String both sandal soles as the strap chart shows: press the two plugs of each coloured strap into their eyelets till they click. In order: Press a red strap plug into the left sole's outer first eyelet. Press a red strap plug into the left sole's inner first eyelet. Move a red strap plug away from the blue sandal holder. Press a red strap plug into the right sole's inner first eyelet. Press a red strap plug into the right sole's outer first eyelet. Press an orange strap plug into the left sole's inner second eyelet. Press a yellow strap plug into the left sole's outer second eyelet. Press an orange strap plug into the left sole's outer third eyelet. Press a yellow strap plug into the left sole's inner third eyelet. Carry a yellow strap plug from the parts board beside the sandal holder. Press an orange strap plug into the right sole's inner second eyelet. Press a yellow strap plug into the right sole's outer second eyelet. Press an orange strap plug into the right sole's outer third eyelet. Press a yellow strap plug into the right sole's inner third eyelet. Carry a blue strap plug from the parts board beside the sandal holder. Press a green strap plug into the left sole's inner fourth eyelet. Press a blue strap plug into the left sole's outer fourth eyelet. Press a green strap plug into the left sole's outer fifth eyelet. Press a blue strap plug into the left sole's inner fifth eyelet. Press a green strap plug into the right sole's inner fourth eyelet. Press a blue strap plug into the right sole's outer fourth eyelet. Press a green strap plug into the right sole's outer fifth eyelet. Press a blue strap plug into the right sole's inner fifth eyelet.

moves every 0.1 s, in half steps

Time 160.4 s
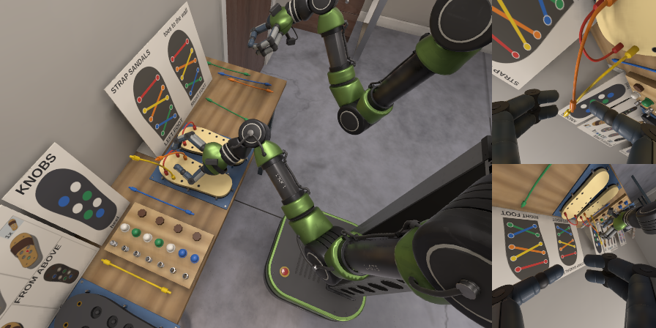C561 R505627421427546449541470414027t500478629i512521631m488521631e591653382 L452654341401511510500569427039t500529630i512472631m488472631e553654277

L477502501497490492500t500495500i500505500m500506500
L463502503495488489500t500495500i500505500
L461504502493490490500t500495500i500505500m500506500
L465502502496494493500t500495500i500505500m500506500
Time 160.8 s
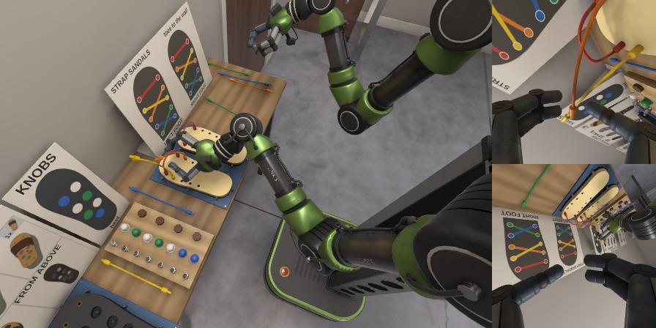C561 R505627421427546449541470414027t500478629i512521631m488521631e591653382 L448654342401515505506567426031t500524630i512476631m488477631e548652283

L474502498t500495500i500505500m500506500
L486500497t500495500i500505500m500506500
Lt500495500i500505500m500506500
Lt500495500i500505500m500506500
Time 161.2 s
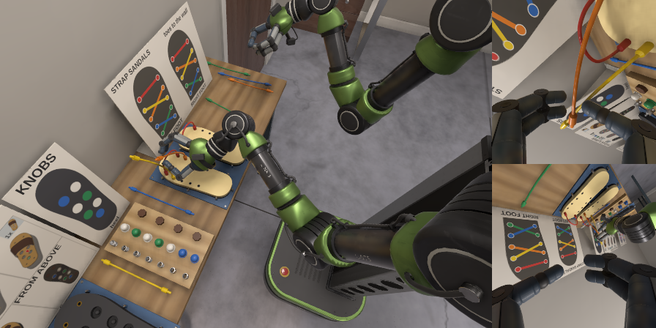C561 R505627421427546449541470414027t500478629i512521631m488521631e591653382 L443655342402517503509566425017t500518630i512482631m488484631e546651285

Lt500495500i500505500m500506500
Lt500495500i500505500m500506499
Lt500495500i500505500m500506499
Lt500495500i500505500m500506500
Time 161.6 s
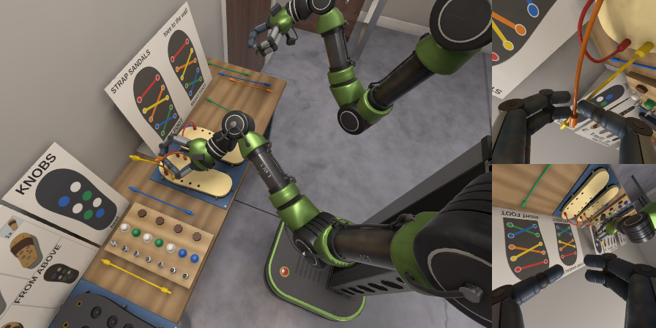C561 R505627421427546449541470414027t500478629i512521631m488521631e591653382 L443655342402517503509566425005t500512630i512488631m488491631e546651285

Lt500495500i500505500m500505500
Lt500495500i500505500m500505500
Lt500499499i500506499m500500499
Li500507499
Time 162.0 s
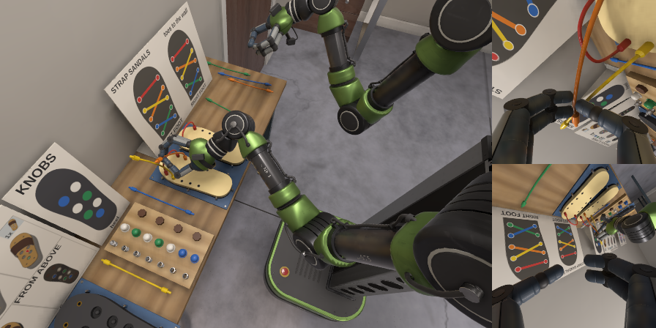C561 R505627421427546449541470414027t500478629i512521631m488521631e591653382 L443655342402517503509566425001t500511631i512491632m488493632e546651285

hold
Li500507499
L503500498507498500500t500497498i500502498m500502499
L505502497519494499500t500494497i500503497m500504498
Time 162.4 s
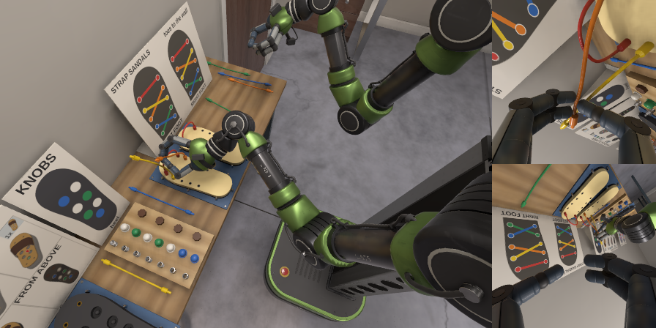C561 R505627421427546449541470414027t500478629i512521631m488521631e591653382 L443655342402517503509566426002t500512631i512495632m488492631e546651285

L509504496538488499500t500495497
L513508494557484495500
L514510493573482494500
L515514490581480491500
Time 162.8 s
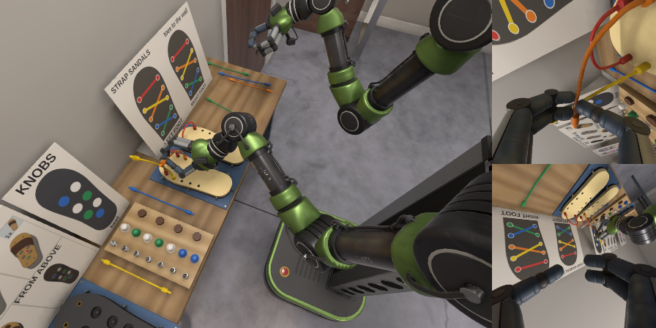C561 R505627421427546449541470414027t500478629i512521631m488521631e591653382 L445656341402519500516584449001t500511630i512493631m488493631e547652283

L515516490585482491500t500495497
L514518488584484489500t500494497i500505497
L514520488584486489500m500504498
L512520489583488487500t500493496i500506497
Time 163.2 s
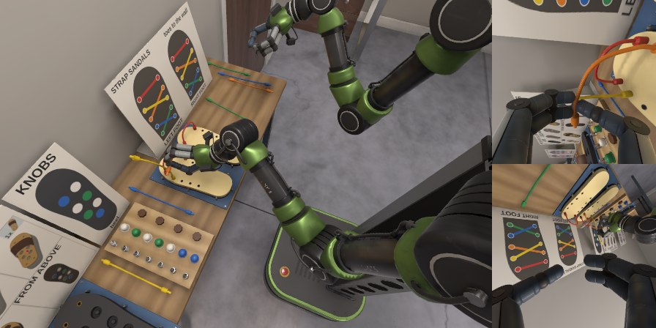C561 R505627421427546449541470414027t500478629i512521631m488521631e591653382 L447660340403524500524597497001t500511630i512493631m488493631e550654277

L512522489586492488500m500505497
L509524489586494488500
L509526489587496490500
L509526492585498491500
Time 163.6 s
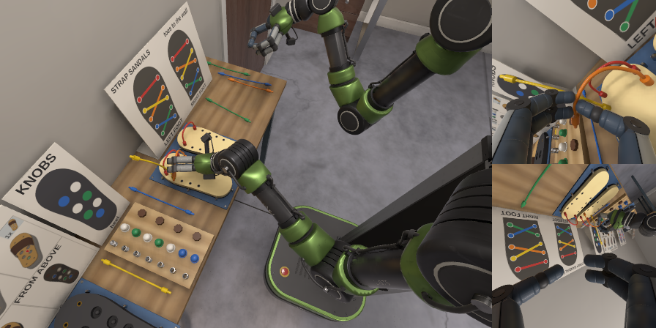C561 R505627421427546449541470414027t500478629i512521631m488521631e591653382 L449664339405529509530584545000t500511630i512493631m488493631e557655268

L508528494584500492500
L508528494584502492500
L507526496579504492500
L506524494573504494500
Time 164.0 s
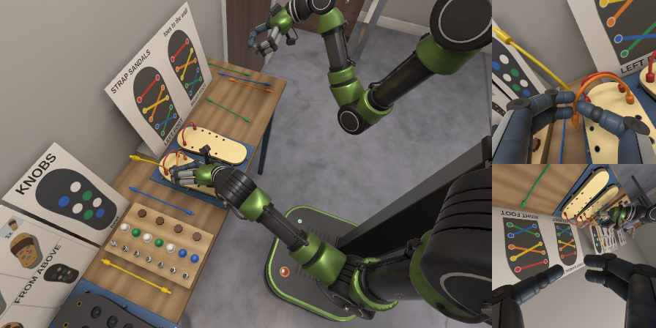C561 R505627421427546449541470414027t500478629i512521631m488521631e591653382 L450669338407527523534551579000t500511630i512493631m488493631e565656260

L504520495561502497500
L502516496549502498500
L502510499536502500500t500494497i500505497m500504498
L502506499526502499500t500496498i500504498m500502499
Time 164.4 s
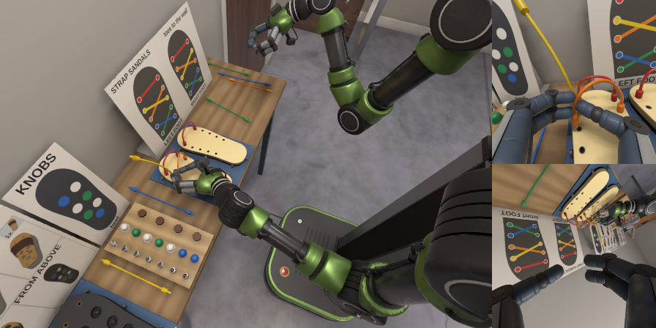C561 R505627421427546449541470414027t500478629i512521631m488521631e591653382 L450672338407520531536526590000t500511630i512493631m488493630e569655258

L502504499517502500500i500503498
hold
hold
hold
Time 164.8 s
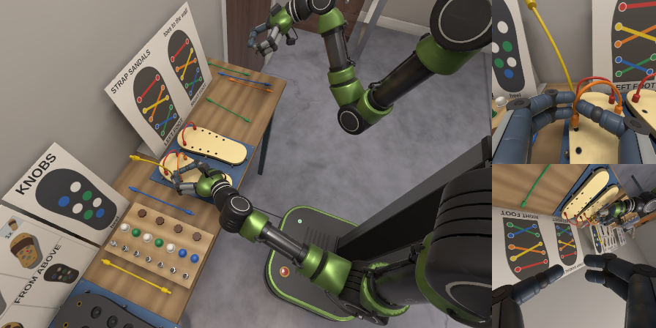C561 R505627421427546449541470414027t500478629i512521631m488521631e591653382 L450672338408517534537517591001t500511630i512493631m488493631e569655258

hold
L503502501
L503504501
L503506501
L502508499
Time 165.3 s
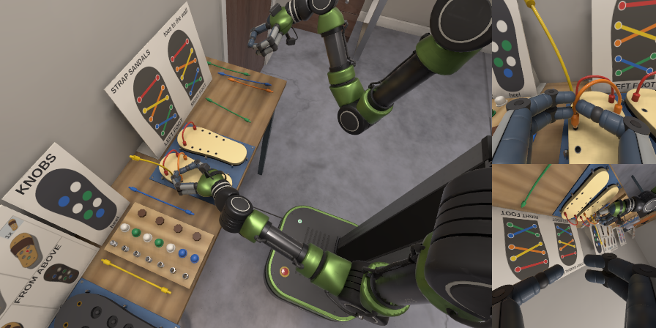C561 R505627421427546449541470414027t500478629i512521631m488521631e591653382 L450673338408517534537517591001t500511630i512493631m488493631e569655258

L500508500
L500508500
L499506498
hold
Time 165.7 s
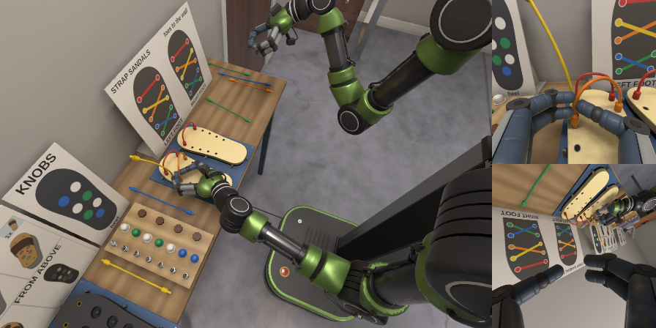C561 R505627421427546449541470414027t500478629i512521631m488521631e591653382 L450674339408517534537517591001t500511630i512493631m488493631e569655258

L501504497
hold
Li500504498
Li500505498m500503499
Lt500495497m500504498
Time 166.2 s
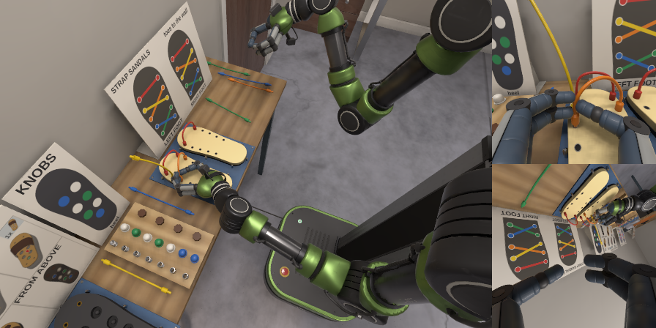C561 R505627421427546449541470414027t500478629i512521631m488521631e591653382 L450675338408517534537517591001t500511630i512493631m488493631e569655258

Lt500493496i500506497m500505498
L503502498t500491494i500508495m500507496
L505504497t500490494
L504506495
L504508495
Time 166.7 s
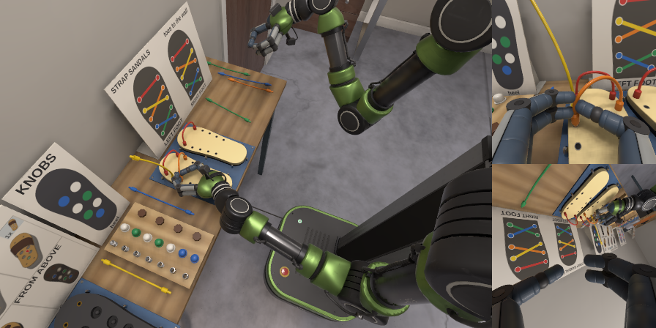C561 R505627421427546449541470414027t500478629i512521631m488521631e591653382 L450675338408517534537517591000t500510629i512493631m488493630e569655258

L505510497
L505514497
L503516498
L503518498
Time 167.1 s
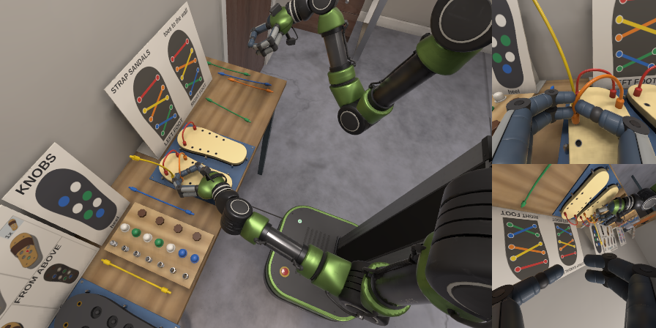C561 R505627421427546449541470414027t500478629i512521631m488521631e591653382 L451676338407517534537517591000t500510629i512493631m488493630e569655258

L503520498
L503522498
L503524498
L504524499
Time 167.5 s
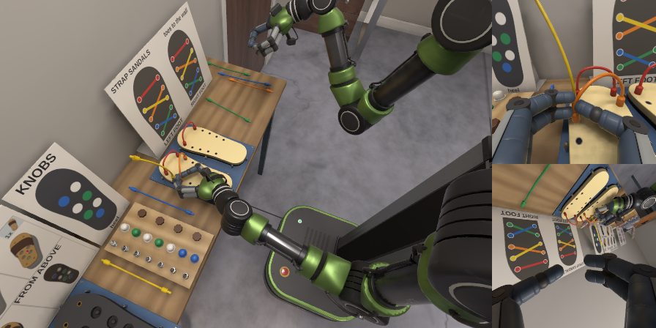C561 R505627421427546449541470414027t500478629i512521631m488521631e591653382 L451677338407516534537517591000t500509629i512493631m488492630e569655258

L503520501
hold
hold
hold
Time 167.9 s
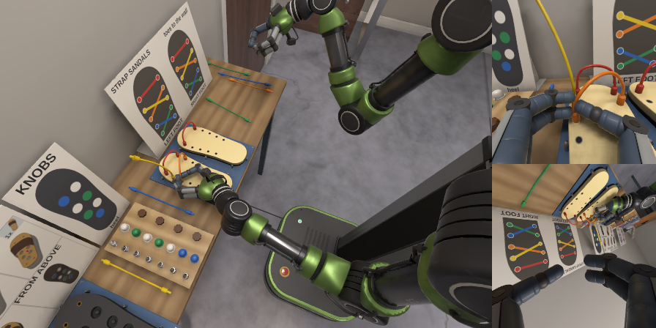C561 R505627421427546449541470414027t500478629i512521631m488521631e591653382 L451678338407516534536517591000t500509629i512493631m488492630e569655258

Rt500496500i500504500m500504500 L504506499t500492495
Rt500493500i500507500m500506500 L504498499t500497497i500503498m500503498
Rt500494500 L504498499t500506499i500493499m500494499
L506500498t500512501i500487500m500488500
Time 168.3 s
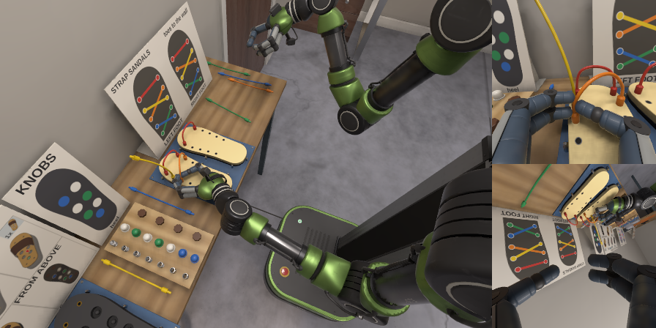C561 R505627421427546449541470414038t500472630i512527631m488527631e591653382 L451678338408517534537517591004t500511628i512491630m488490630e569655258

L509500496t500513501i500485500m500487500
R499496496m500501500 L514494493
R484498480504506499500 L525492490t500504500i500495500
R460502459509510499500 L536492485i500499500
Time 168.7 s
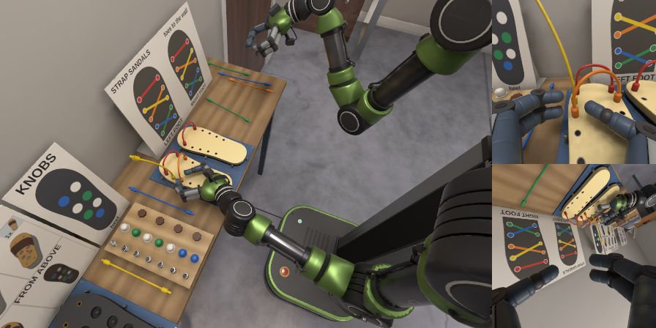C561 R503627420426547451540471413040t500471630i512528631m488528631e591653382 L453677337408517534537517591027t500523629i512478630m488479630e571655257

R433508429511518498500 L548486482
R414512408513522498500 L554476476503500498500
R407516394516526499500 L539456472514504481500
R406518390518526502500 L514440464528510462500
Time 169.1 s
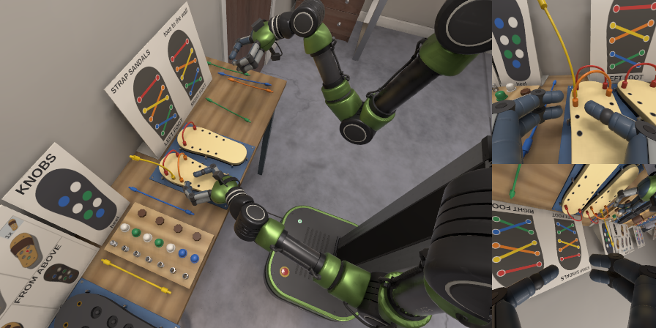C561 R489629405422551465528478407040t500471629i512528631m488528631e591654374 L461673333409521536539511592027t500523629i512478630m488478630e578654252

R410518392519526504500 L488426460539516447500
R413520392521524505500 L474422457544520439500
R417518394523524509500 L470416452544522439500
R418518393522524512500 L472414444544526439500
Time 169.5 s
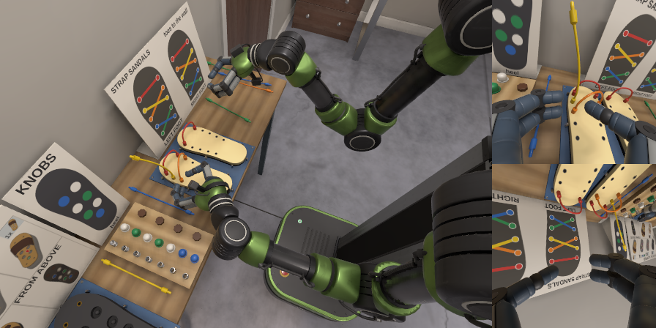C561 R474633387416552483514490402040t500471629i512528631m488528631e590655368 L457660326425539553546474585027t500523629i512479630m488478630e575655258

R421518389524524515500 L481412436541528439500
R421522387524526515500 L485412431541530439500
R421528382527526515500 L486414430540530437500
R422530381528526517500 L486416430540530437500
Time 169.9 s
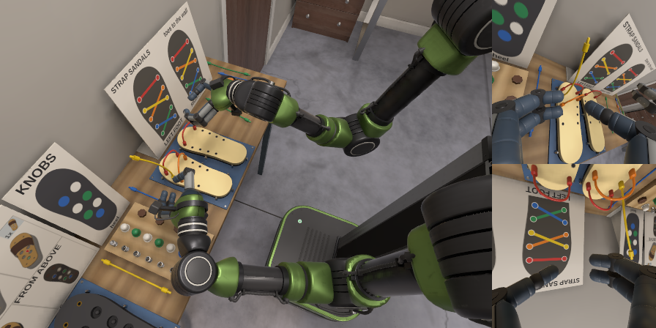C561 R460637368411546503499505400040t500471629i512528631m488528631e585654362 L455646315452546574543438566027t500523629i512479630m488478630e560656262

R428534375531526518500 L486416430538530438500
R434534371532526519500 L486416430538532438500
R443530365536526521500 L487412424538534438500
R453524365536524524500 L491412422536536439500
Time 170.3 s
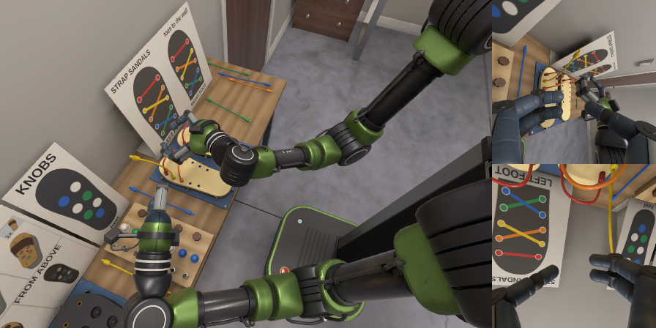C561 R448643347409533525482524405040t500471629i512528631m488528631e574650352 L453631303484539590526413542027t500523629i512479630m488478630e541653259

R463516380533518524500 L493418425532534447500
R472512405528512520500 L495432436528528455500
R477508441522508514500 L498450453521522467500
R480506470513504508500 L500466468515516476500
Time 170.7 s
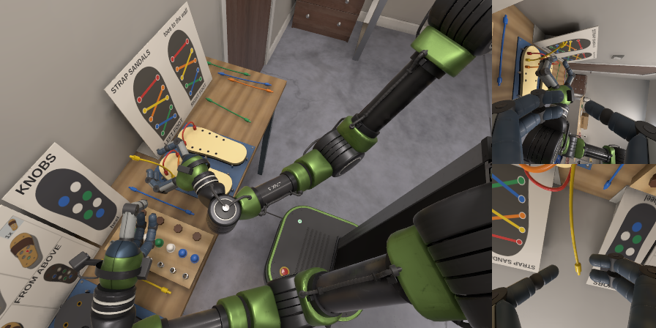C561 R442645331409518537471536411040t500471629i512528631m488528631e563643341 L453620292508526596507403525027t500523629i512479630m488478630e528649254

R488502489 L502480484507510486500
R493500497501500502500
hold
hold
hold
